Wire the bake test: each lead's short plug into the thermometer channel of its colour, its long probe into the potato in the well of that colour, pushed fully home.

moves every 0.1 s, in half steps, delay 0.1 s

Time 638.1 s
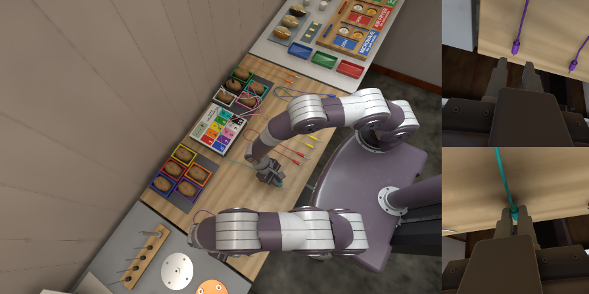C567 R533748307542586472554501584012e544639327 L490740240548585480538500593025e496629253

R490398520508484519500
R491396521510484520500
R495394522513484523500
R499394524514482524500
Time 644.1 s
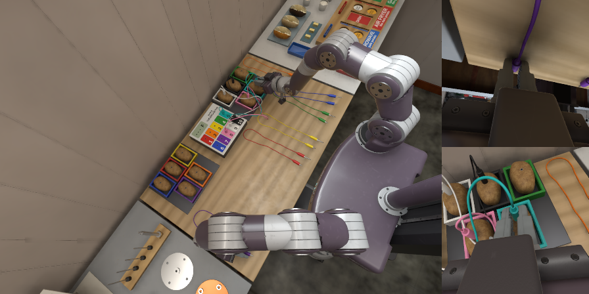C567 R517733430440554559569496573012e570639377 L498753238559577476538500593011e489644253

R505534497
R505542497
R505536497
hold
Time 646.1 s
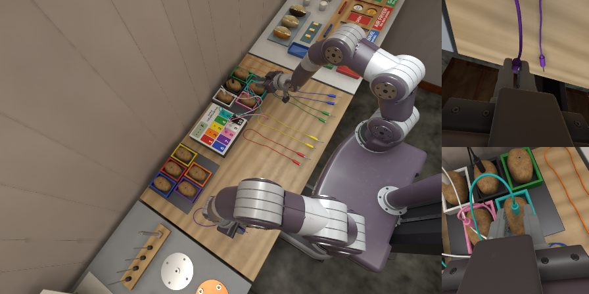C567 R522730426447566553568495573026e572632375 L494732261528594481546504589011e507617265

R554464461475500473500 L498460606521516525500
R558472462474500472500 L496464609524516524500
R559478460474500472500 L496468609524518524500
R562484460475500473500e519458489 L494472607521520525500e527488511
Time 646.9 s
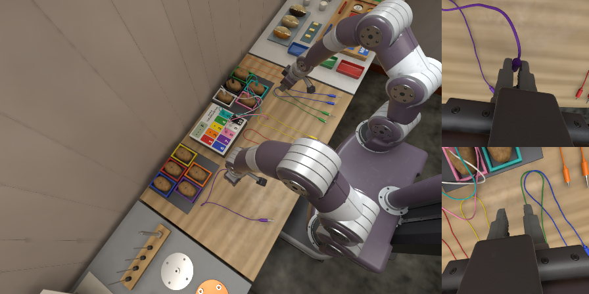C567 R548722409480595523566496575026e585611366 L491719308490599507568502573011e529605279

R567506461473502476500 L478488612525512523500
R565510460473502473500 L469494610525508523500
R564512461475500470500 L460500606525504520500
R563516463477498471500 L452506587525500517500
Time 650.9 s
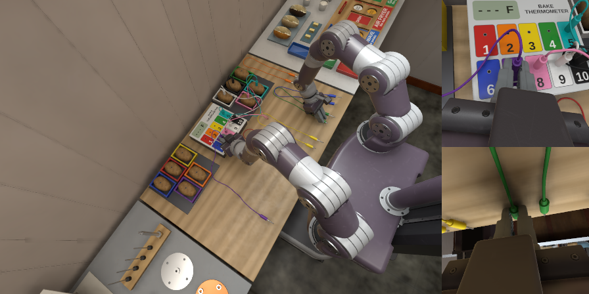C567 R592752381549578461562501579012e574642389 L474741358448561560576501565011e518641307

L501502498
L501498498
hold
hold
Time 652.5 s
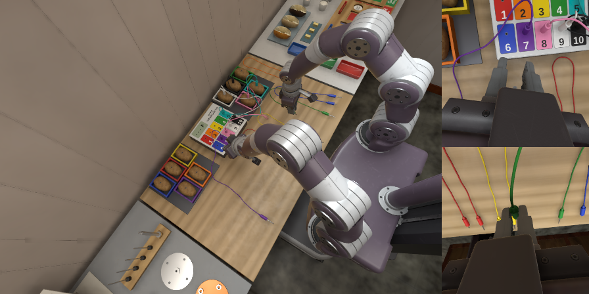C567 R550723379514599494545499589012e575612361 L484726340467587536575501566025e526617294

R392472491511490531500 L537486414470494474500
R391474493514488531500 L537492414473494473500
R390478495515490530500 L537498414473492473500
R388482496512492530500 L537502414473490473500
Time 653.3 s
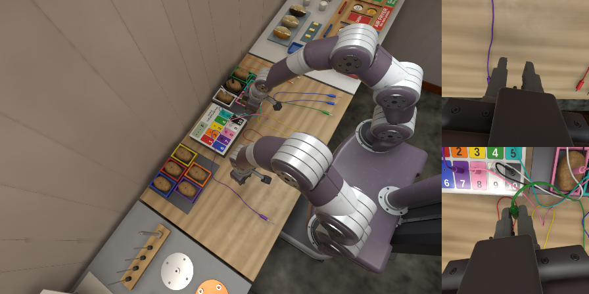C567 R502715379471595512534499594012e567614353 L500725304504600497567500574025e527608283

R407506524509502527500 L533520419475488473500
R426510526507504523500 L532524421477486471500
R458506518505502517500 L531530422477486471500
R487502507 L529536428478486473500
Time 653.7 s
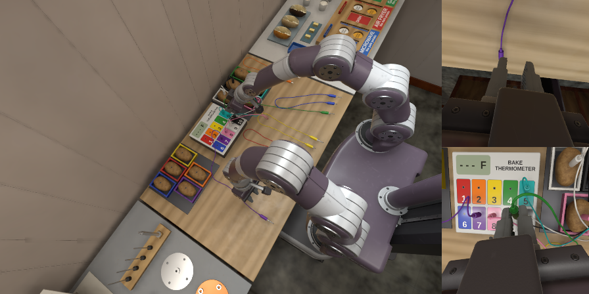C567 R483717384455588517536500593012e559621354 L506730287525595481560500580025e520612282

R500500500e498506503 L523542442481488475500e435552502
Re496502502 L518544458486492479500e461532505
Re496502502 L510528477491496488500e465538503
L503508492497498495500
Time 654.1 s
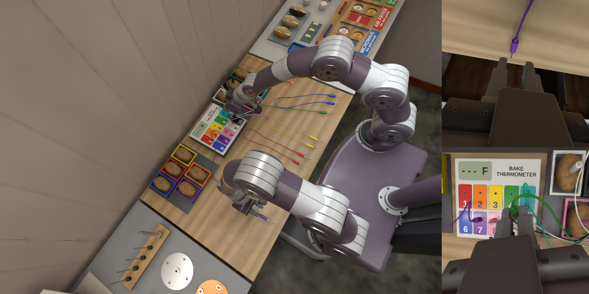C567 R482717384453587518535500594012e558622355 L511739276543586473553500585025e508623281

hold
hold
L503498500
hold
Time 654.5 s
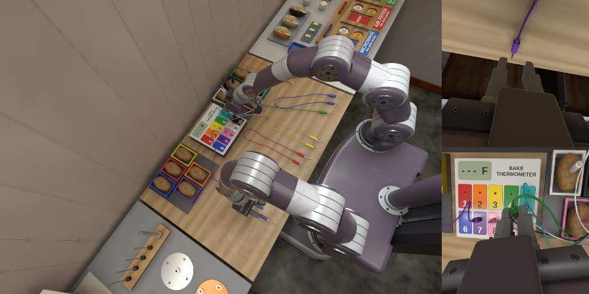C567 R482717384453587518535500593012e558622355 L511739275544585473553500585025e506625281

hold
R477504497506498512500e495520496 L519526489495502493500
R458516495511494524500 L535554479490504484500
R468540492514492531500 L530558481490504484500
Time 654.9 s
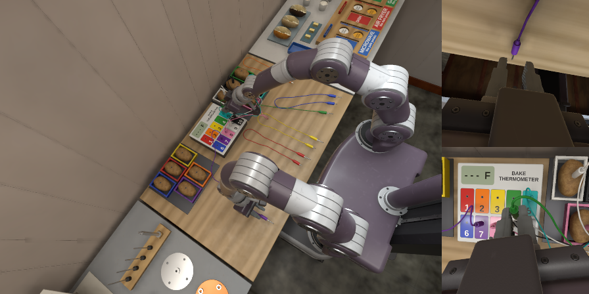C567 R479718384448583520534499594012e558624354 L513744274547583470554500584025e505627282

R488560493514494534500 L517550488491504488500
R501564496515496532500 L511534493
R504556498513498528500 L507516498498500499474
R502538501508500516500
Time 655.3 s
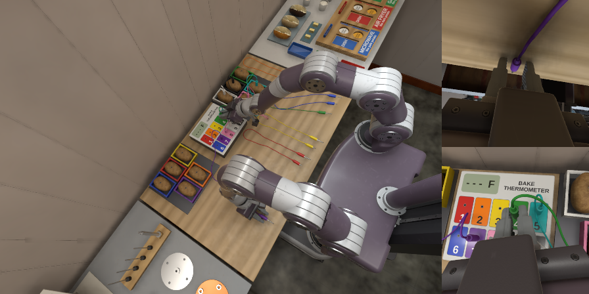C567 R475731383430567525531497595012e554634355 L516753271553577464556500583025e500640286

R492520507 L503502500
R484510508
R480504510
R487504507
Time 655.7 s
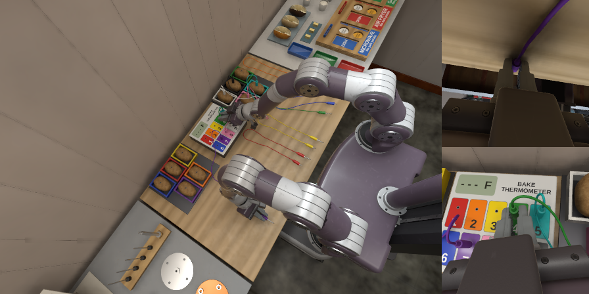C567 R473735384427563526531496595012e551641356 L517753272553577465555500583011e499641286

R495506503
R500512500
R503516500
R503522500
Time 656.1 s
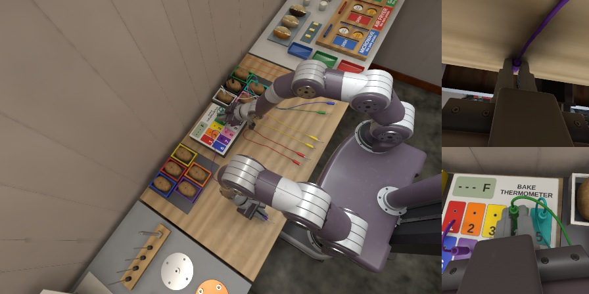C567 R471737385427563526531496595012e549644356 L517753272553577465555500583011e499641286

R506528499
R506532499
R506538499
R506532499
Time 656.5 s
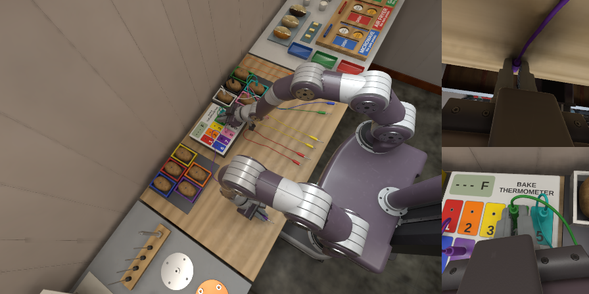C567 R471739385426561527531496595012e548646357 L517753271553577465555500583011e499641286

hold
hold
R507528498
R506514499
R503500500
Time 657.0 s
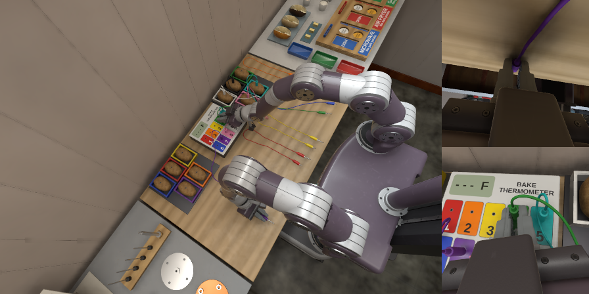C567 R471739385425561527531496595012e548647357 L517753271553577465555500583011e499641286

R503498500
R503496500
hold
hold
R503496500502500501514 L491480505505498509500
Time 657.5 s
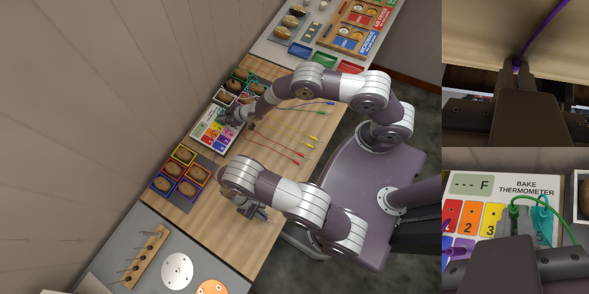C567 R471739385427563526531497595012e549646357 L517753271554576464555500583011e499641286

L480456510509494517500
L469436514513492523500
R507496498501500498500 L454428520515490527500
R515478497501498493500 L439428523515488530500
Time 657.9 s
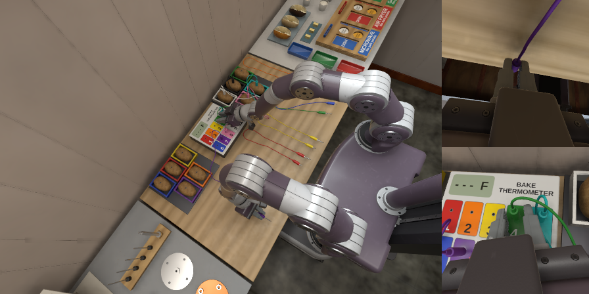C567 R471739385427563526531496595026e549645357 L512745273545584471552501585011e504630282

R527456495500496487500 L430434524516488531500
R550440498502496481500 L425440527516488531500
R570436505501496476500 L419446528516490531500
R585442511498498473500 L415454527518490532500
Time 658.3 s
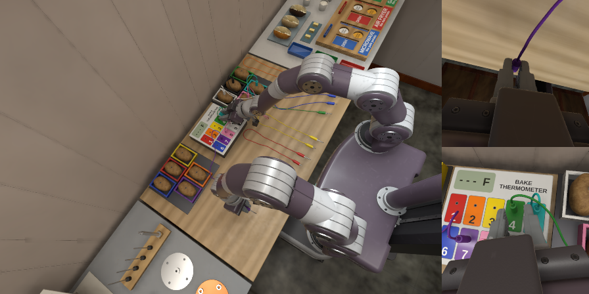C567 R477731384432569525528493596026e554635356 L497731279526595486544501590011e514615274

R594452516499500472500 L412460530517492534500
R602462519498500470500 L408464532514492534500
R604470523495500471500e545440510 L408470529514494534500e501498498
R601478526495502473500 L411476529514496534500e494500498
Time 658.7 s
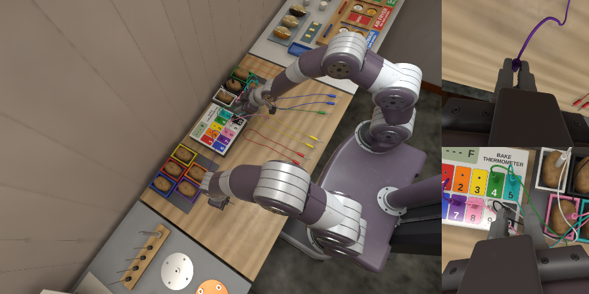C567 R497720387448582524525488596026e566619355 L477722285503600498538500593011e518610271

R599486527494504475500 L416482528512496533500
R600490528493506474500 L415490527511496531500
R608492531491506473500 L408496529512496533500
R612496532488508473500 L411504529512496533500
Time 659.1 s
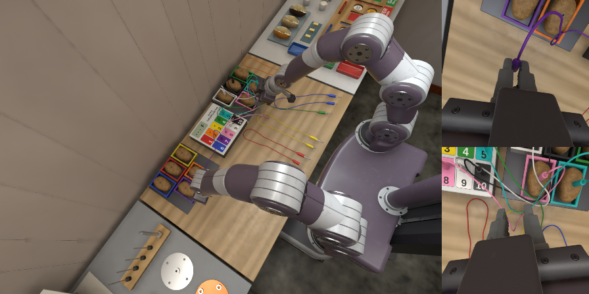C567 R519717392465591521525487596026e575610357 L457718291479598507535500594011e515611271

R612500530487510474500 L422514528511498531500
R612504530487512474500 L450514519508500522500
R612506532485514473500 L481506508504500511500
R612510532487512472500
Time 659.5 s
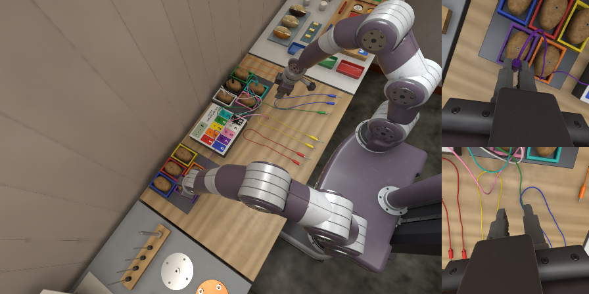C567 R542717398484598514530491595026e584607361 L440720297460590514533500594011e510617273

R612514532490508467500 L504500498
R612518532491506463500
R609520533490504461500
R608524531489504463500
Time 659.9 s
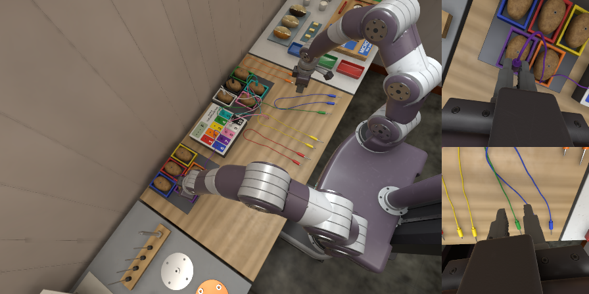C567 R567720405507600505534492594026e587609368 L440720297458590515533500594011e510617273

R608530531487504464500
R603538531485502468500
R599546530482500468500
R583552524482496471500
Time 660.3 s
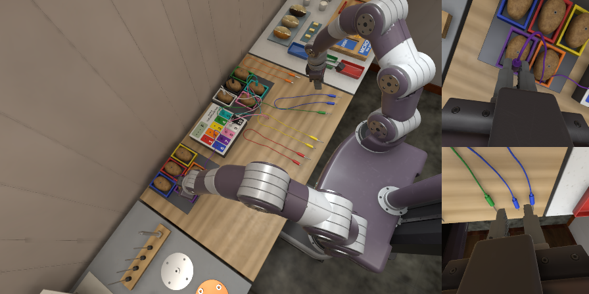C567 R589727412532595494535494594026e589616380 L440720297458590515533500594011e510617273

R560558517483494476500
R534544509490494484500
R513518503
R504502498
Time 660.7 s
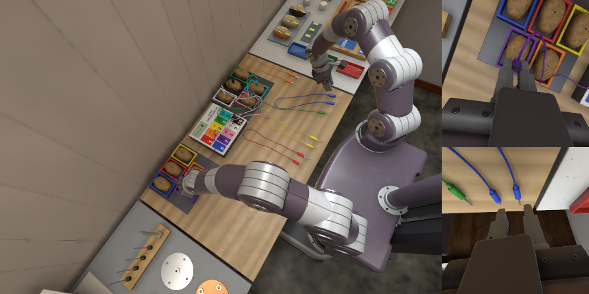C567 R602738416548586484531501595026e588630392 L440720298458590514533500594011e510617273

hold
hold
hold
R519528495497500490500 L492504507504500511500
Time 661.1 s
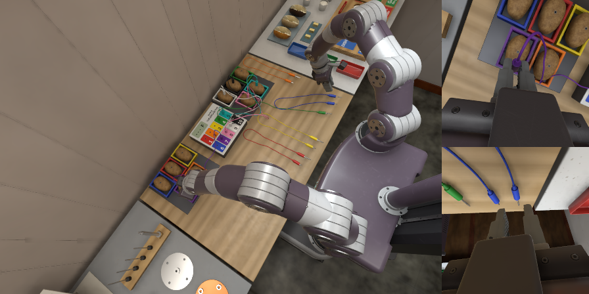C567 R603738416548586484531500595026e588630393 L440720297458590515533500594011e510617273

R536554490495500483500 L483510512508502522500
R533560490494500482500 L482518514509504527500
R523552493496498486500 L486524514511504531500
R512534494498498493500 L491528511511502531500
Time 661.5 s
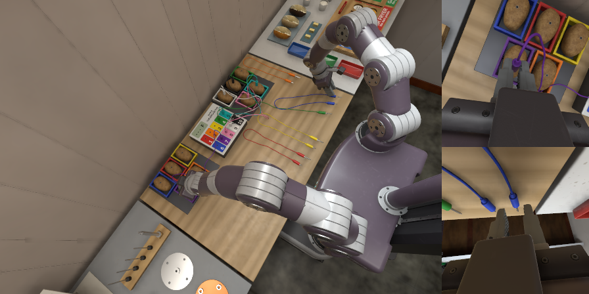C567 R608748415556580481531500595026e587640397 L437723300447583519534500594011e508620274

R504516495500500497474 L495528506509502530500
L499524502509502525500
L500520500506502518500
L500518500504500511500
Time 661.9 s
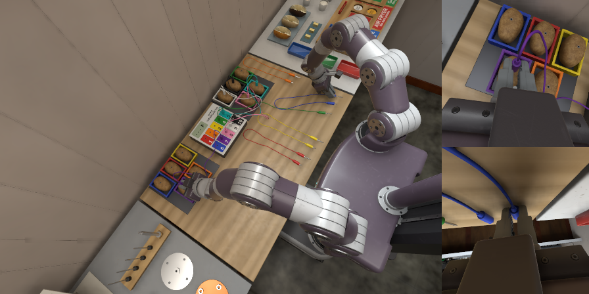C567 R609752415560578481531500595012e586645399 L435729302431568525536501593011e505627276

L501516498
L501518498500500500500
L502526497
L502536497
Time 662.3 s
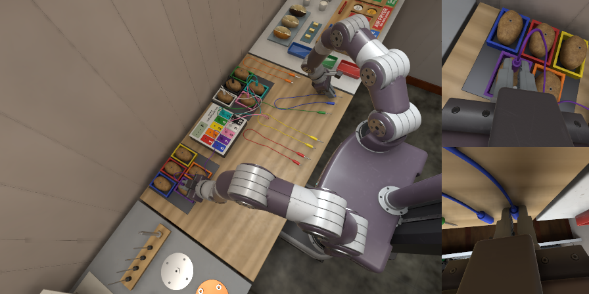C567 R609752415559578481530500595012e585645399 L435731302427563527536501593011e503631277

R500502497500500500500 L504548495
L507556495
L511562493
L500540497
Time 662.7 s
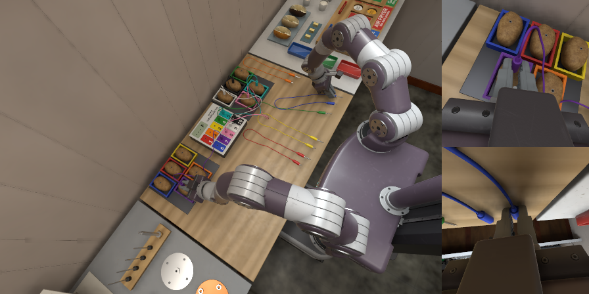C567 R610752415559578481530500595012e585646399 L436736302427562527536501593012e501636278

L507536498
L506534499
L504522498
L503506500
